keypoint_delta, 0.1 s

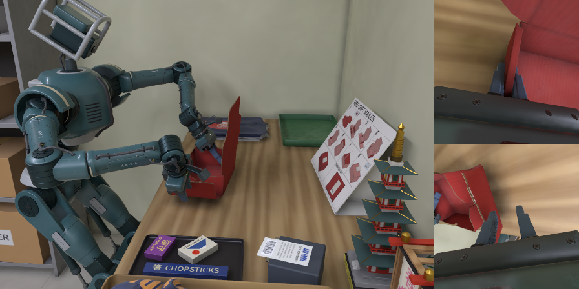R -98 534 1037, 12 85 52, -19 53 -83, 33. L 11 586 1409, 59 80 -13, -21 0 -98, 9. Base. Camera 617, 0 35 94, 100 1 0

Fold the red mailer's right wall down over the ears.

R502532511509462536506494524 L500505501500500504499500496 B500500500
